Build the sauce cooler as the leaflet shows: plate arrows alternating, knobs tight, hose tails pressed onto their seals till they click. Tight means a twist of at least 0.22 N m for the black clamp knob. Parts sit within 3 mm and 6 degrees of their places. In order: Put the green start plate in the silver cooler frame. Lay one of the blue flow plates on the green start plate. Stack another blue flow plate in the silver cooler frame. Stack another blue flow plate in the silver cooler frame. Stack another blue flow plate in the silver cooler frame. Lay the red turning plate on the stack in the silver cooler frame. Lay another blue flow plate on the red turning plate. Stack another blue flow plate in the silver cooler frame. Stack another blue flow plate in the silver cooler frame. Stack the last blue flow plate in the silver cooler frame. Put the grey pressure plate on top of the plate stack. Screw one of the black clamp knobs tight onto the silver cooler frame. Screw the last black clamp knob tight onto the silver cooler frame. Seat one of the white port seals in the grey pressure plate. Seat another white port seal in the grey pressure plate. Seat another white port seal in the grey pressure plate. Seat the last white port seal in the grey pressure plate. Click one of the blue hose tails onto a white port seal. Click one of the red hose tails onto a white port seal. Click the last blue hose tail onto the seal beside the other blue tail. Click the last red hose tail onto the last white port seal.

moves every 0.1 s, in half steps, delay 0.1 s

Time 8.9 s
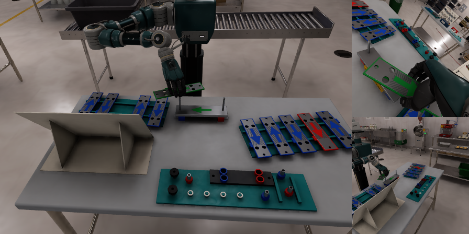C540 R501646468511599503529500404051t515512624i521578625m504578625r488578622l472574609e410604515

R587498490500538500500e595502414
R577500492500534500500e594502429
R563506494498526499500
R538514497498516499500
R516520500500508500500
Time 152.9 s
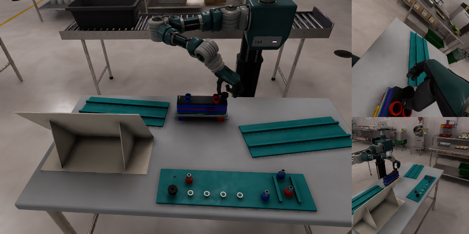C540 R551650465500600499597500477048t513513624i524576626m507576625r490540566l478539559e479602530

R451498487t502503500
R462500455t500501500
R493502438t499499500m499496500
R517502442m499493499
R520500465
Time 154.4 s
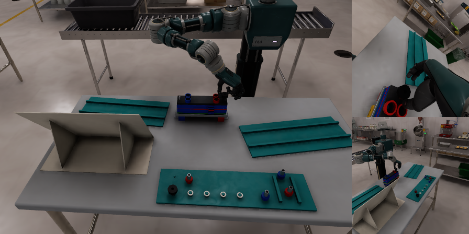C540 R552650461499600499597500477051t508510624i524576626m506577625r490540566l478539559e479603527

R458498531t508510500
R451500487t502503500
R462502455t499500500
R493500438500500500500m500496500
R519500444m499492499
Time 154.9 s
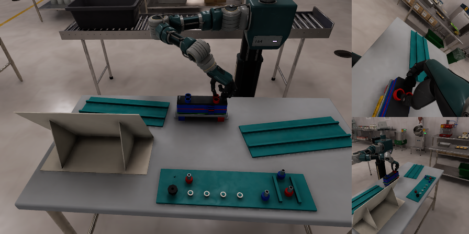C540 R544650462500600500597500477048t516518624i525581626m507581626r490540566l478539559e478602535

R543500475m500497499e509500456
R557500514m500499500
R542496551m500501500
R512498565
R480498558t507507500
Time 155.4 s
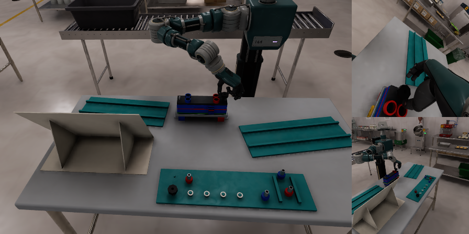C540 R552650461500600499597500477051t508510624i524576626m506576625r490540566l478539559e479603528

R460498532t508509500
R451500487t502502500
R463502453
R494500437t499499500
R515500438m498492499
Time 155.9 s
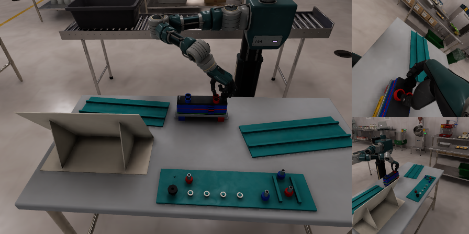C540 R544650462501600500597499477048t516518624i526580626m507582626r490540566l478539559e478602535

R518500461
Rm500499500
R506496505
Rm501501500
R503498505
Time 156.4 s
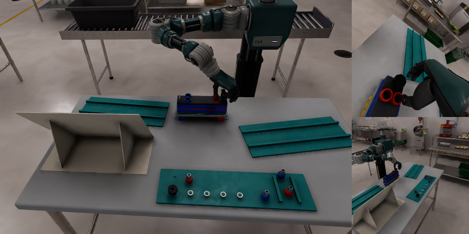C540 R546650455500600499597500477043t515517624i524576626m506576625r490540566l478539559e480604527

R510498526
R514498547499494502500
R511498541499458502500
R505498519502420501500e512504446
R503500500503400500500e524506412
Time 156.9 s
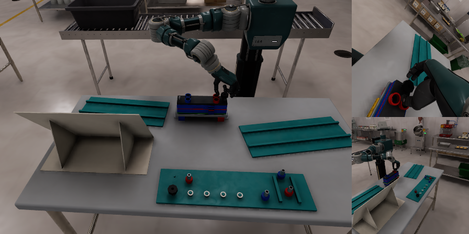C540 R548649462499600498600501495044t515517624i524576626m507577625r490540566l478539559e479603529

R502500497503394500500
R504498501502394501500
R503498502502394501500
R503498502502394501500
R502498501503400502500e540492430
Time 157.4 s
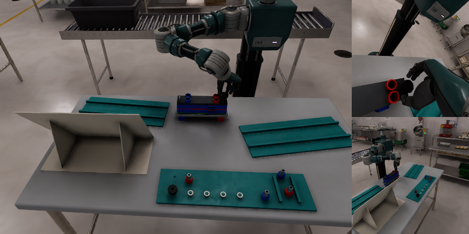C540 R548650462500600498564501577044t515517624i524576626m507577625r490540566l478539559e487606507

R503498500503436502500
R502498501502474501500
hold
Rt500502500i500497500m500498500
Rt500505500i500494500m500495500
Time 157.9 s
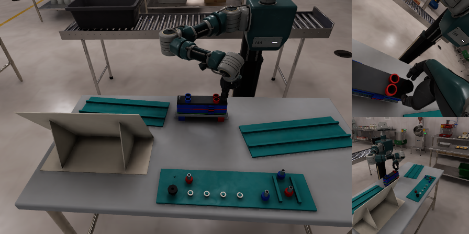C540 R548650462500600499531501595044t515517624i524576626m507576625r490540566l478539559e492605498

hold
Rt500504500i500494500m500495500
Rt500503500i500494500m500495500
Rt499503500i500494500
Rt499503500i500499499m500495500
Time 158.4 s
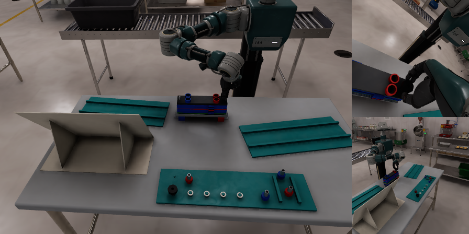C540 R548650462500600499531501595030t516523624i524568626m507569625r490540566l478539559e492605498

Rt500499500i500500499m500495500
R503500500499508502500t500501500i499496499m499500500
R502500501499544502500t501515497i499489498m499494498r500500499l500501499
R502500501497586500500t502528491i498483495m499488494r500500497l501501498
R500500503498610499500t505539484i497477492m499483492l501501497e452496587
R502498504498616499500t508537484r500500497
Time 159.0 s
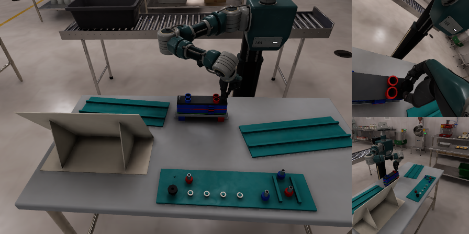C540 R548650462499600499558502582024t512527624i525566625m506565625r490541565l479539558e489605503

R503498502498618499500t512537483i495478492m500482492r500500497l500500498
R503498502496618499500r500500497l500500498
R503498502496616499500t515537483r500500497l500501498
R503498502497610498500
R504498501497572498500t518538483r500501497l500501498
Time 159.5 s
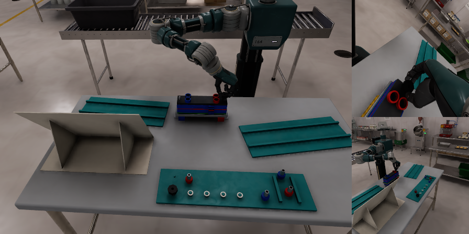C540 R548650462499600499600501493021t507528623i525563625m507565624r490540560l479540554e479603528

R503498502498530499500
Rt521538483l500501498
Rt522538482m498481491r500501498
hold
R503498502
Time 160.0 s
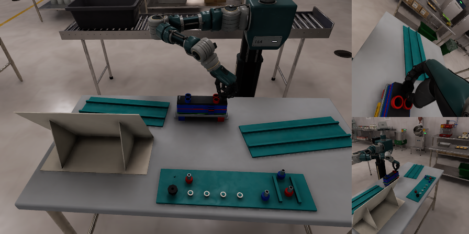C540 R548650462500600499593500463021t506528623i524563625m507565625r490542557l478542552e478602535

R503498502499510502500t522539481i496478491r499501499
R503498502499522502500
R503498502500524500500
R505498504500516500500
hold
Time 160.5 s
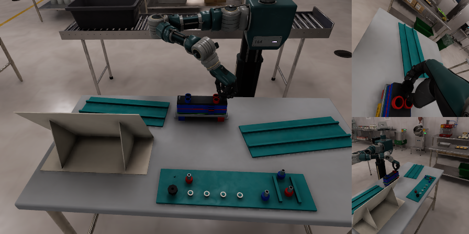C540 R548650462500600499589500454021t507528623i526563625m507565625r490543556l478542551e478602537

Rt523539481i494477490
hold
R505498504500510500500
R503498505500522500500
R505498507500526500500i492476489
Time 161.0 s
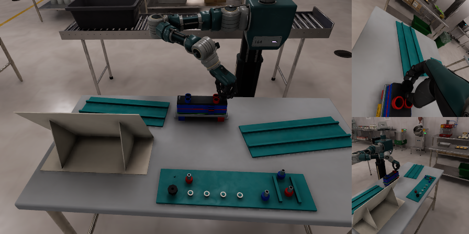C540 R548650461500600499587500451021t508528623i528562625m507565624r490543556l478542551e478602537

hold
hold
Ri500477491m499483492
Rm499485493
R502498504500512500500
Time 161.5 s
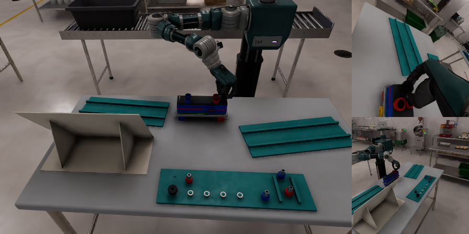C540 R548650461500600499582499443023t509526624i519565625m506563624r490543556l478542551e478601539

R503498505500526500500
R503498505499528502500i499476491
hold
R503498505500508500500
Ri497475490
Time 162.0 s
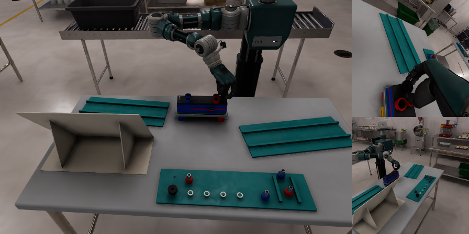C540 R548650461499600498574499433022t509527624i523565626m505563624r490543556l478542551e478601540

hold
R505500507500510500500
R505500507500524500500
R505498507500528500500
hold
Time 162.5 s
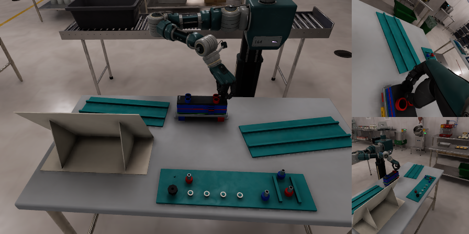C540 R548650461500600498569499428022t509527623i522565626m505563624r490543556l478542551e478601541

hold
R505498504502506501500
hold
hold
hold
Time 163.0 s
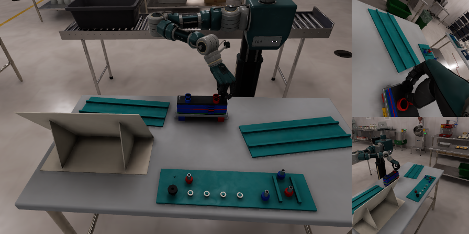C540 R548650461500600498564499423022t508527623i522565626m505563624r490543556l478542551e478601541

R505498507500518500500
R505498507500530500500
R508498509500524500500i498474489m500489495
Rm500493497
hold
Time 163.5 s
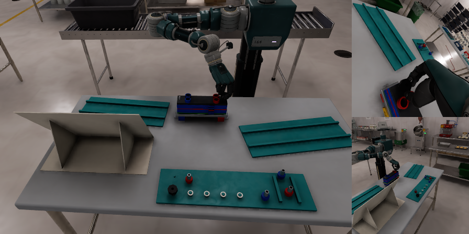C540 R546650461499600498554498416018t511529623i516565625m504558622r490543556l478542551e477601542

Ri505476491m501495498
Rt514529489i505480493m501496498
R515498510t506510498i500494499m500499500
R517498511503502500500t499499500i495500499m499501500
Rt499498500m499501500
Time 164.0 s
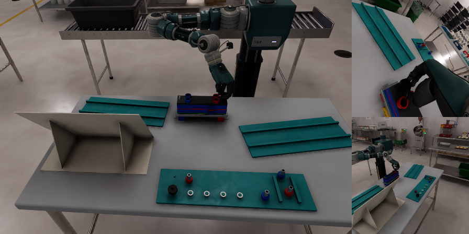C540 R546650461499600498553499415019t510529623i518567626m504558623r490543556l478542551e477601542

Rt502498500i498501500m500501500
Rt503499500i498501500m500501499
R508500506t506495500i501506500m501506500r500499502l500499502
Rt507490501i502510500m502515501r500499503l501498503
Rt507489501i505510500m503517502r500500505l501498506
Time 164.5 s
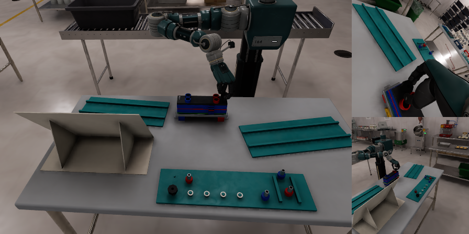C540 R548649462499600499552499415032t511522623i516572626m503566623r490542557l478541552e478601541

Rt503495501i506505500r500500505
Ri504500500m501503501r500499503l500500503
Rt499502500i503499500r500500502l500500502
Ri502499500r500500502l500500502
Rr500500502
Rr500500502
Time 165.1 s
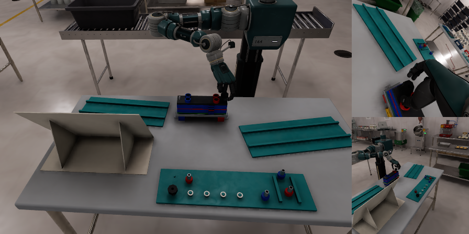C540 R548650462499600499552500415047t515516624i523578626m506578625r490541564l478539559e478601541

hold
Rr500499501
hold
Rr500499501
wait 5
R503484502
R503468502
R503456502
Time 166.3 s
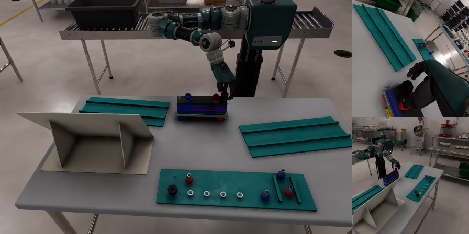C540 R548648462499600499552500415047t515516624i524578626m506578625r490540566l478539559e478601541

R502456501
R502470501
hold
R503498502
hold
B501499499
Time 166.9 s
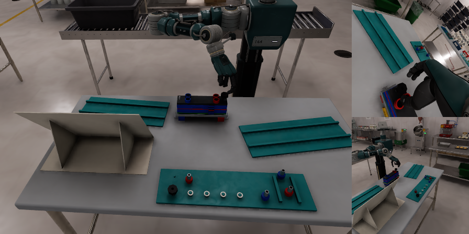C540 R548641462499600499552499415047t515516624i524578626m506578625r490540566l478539559e478600541

B507497491
B519494478
B533489462
B543486451
B547484446
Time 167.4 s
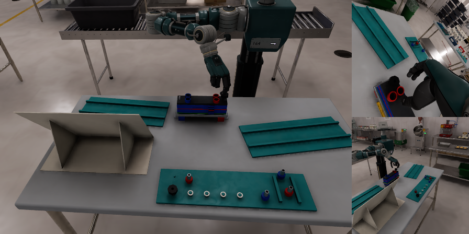C540 R538640459499600499546499411047t515516624i524578626m506578625r490540566l478539559e474600542

B544485449
B536487457
B524492471
B510496487
hold
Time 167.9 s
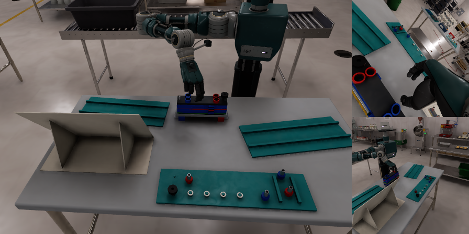C540 R514641451499600499532500405047t515516624i524578626m506578625r490540566l478539559e464600544

hold
hold
hold
hold
hold
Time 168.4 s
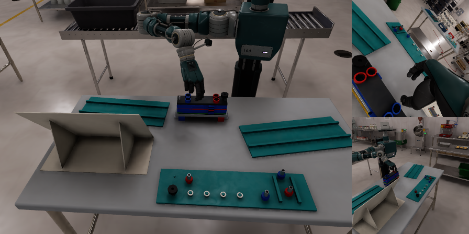C540 R515641452499600499532500405047t515516624i524578626m506578625r490540566l478539559e464600544

hold
hold
R498494486500504500500
R493490467500508500500
R487500442500514500500
R482514422500520500500
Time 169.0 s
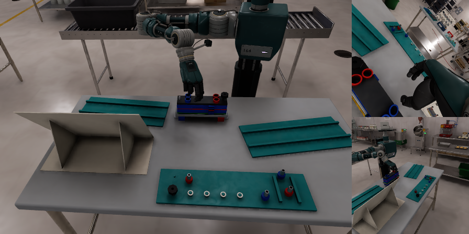C540 R514640449499600499530500405047t515516624i524578626m506578625r490540566l478539559e463600541

R476524407500526500500
R475528399500528500500
R475528396499528502500
R473528398499528502500e511516417
R472526397499528502500e516514418
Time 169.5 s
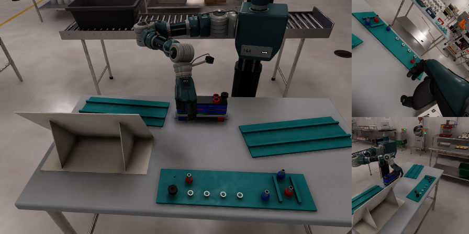C540 R508645425500600500509500400047t515516624i524578626m506578625r490540566l478539559e463605519

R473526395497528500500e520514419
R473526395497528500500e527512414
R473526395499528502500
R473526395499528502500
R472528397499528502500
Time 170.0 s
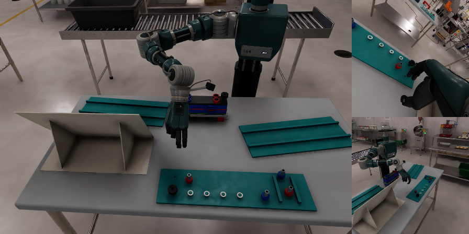C540 R500652397500600501484501401047t515516624i524578626m506578625r490540566l478539559e469608497

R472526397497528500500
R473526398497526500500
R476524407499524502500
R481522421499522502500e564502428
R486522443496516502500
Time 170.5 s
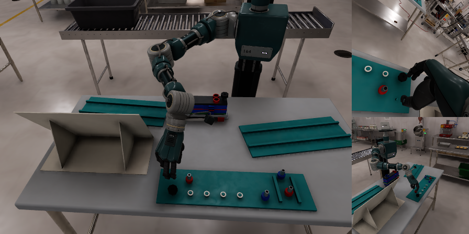C540 R493660371501600501462502408047t515516624i524578626m506578625r490540566l478539559e483612475

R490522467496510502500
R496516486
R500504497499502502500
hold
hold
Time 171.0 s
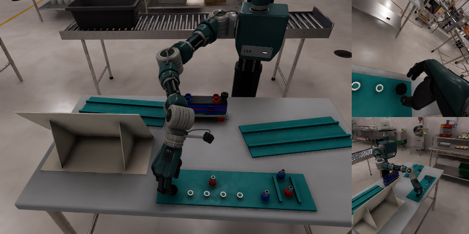C540 R490664362501600500454500411047t515516624i524578626m506578625r490540566l478539559e491613468

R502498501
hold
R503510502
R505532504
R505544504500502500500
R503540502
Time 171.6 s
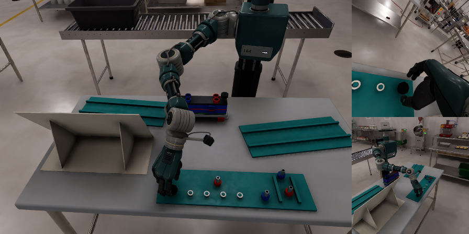C540 R490669362501600500454500411047t515516624i524578626m506578625r490540566l478539559e491614468

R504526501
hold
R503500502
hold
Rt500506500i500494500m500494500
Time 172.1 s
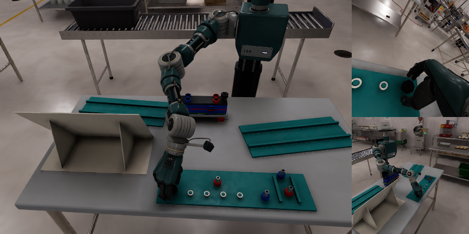C540 R490673362501600500453500412047t515516624i524578626m506578625r490540566l478539559e493617467

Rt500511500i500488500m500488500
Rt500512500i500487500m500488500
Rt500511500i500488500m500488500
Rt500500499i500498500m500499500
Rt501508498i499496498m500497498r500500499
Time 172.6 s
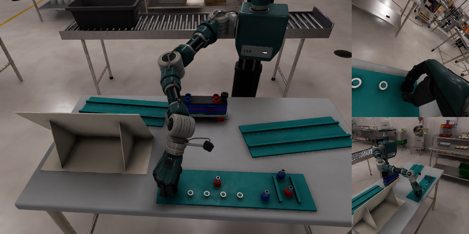C540 R490673362501600500453500412027t515524625i524566627m506566627r490540566l478539559e492617467

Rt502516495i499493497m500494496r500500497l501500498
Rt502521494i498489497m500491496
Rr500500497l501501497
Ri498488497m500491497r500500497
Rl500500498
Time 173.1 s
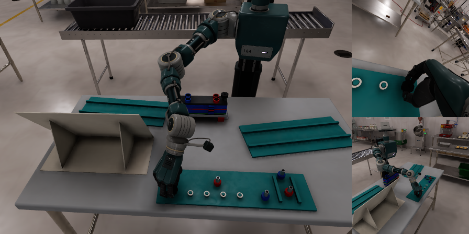C540 R490673362501600500453500412025t515526624i524566626m506566625r490540563l479540556e492617467

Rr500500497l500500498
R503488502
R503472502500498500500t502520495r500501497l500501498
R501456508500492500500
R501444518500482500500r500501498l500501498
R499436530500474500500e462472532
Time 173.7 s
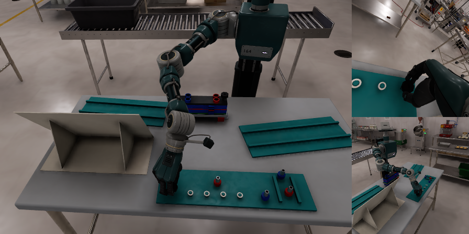C540 R490669362501600500455500410025t515526624i524566626m506566625r490541558l478541553e491615468

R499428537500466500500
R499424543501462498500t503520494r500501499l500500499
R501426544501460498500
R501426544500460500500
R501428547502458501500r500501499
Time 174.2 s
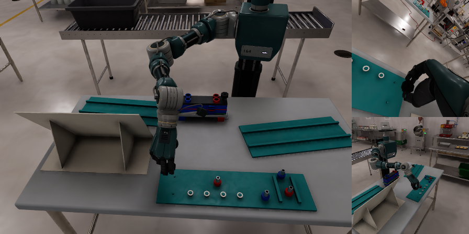C540 R489651372501600500483500401025t515526624i524566626m506566625r490542557l478541551e481609478

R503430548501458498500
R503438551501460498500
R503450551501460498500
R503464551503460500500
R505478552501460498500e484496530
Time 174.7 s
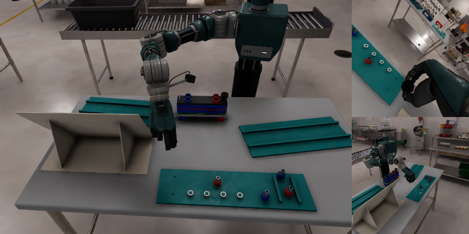C540 R489635384500600500519500402025t515526624i524566626m506566625r490543556l478541551e474604487

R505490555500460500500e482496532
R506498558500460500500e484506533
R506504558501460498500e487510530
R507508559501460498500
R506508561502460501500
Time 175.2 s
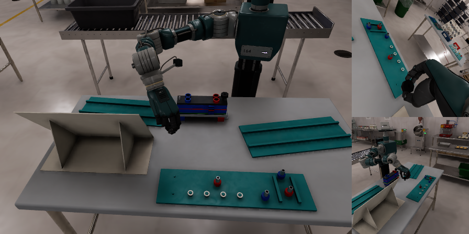C540 R490633398500600500553500415025t515526624i524566626m506566625r490543556l478541551e470605496

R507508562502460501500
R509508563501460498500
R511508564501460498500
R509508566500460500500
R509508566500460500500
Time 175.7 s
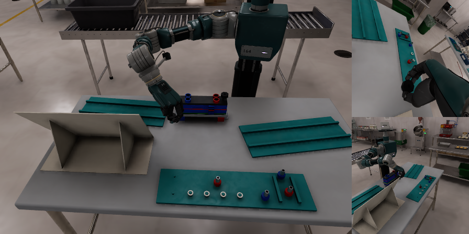C540 R491635414499600499579500439025t515526624i524566626m506566625r490543556l478541551e467607505

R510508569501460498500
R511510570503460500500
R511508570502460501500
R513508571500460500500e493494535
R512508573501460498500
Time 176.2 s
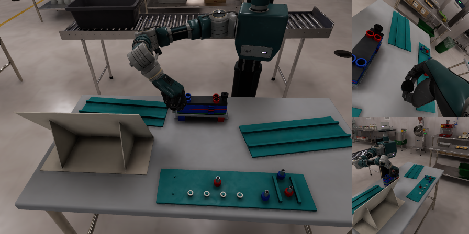C540 R493638431499600499596501471025t515526624i524566626m506566625r490543556l478541551e464609514

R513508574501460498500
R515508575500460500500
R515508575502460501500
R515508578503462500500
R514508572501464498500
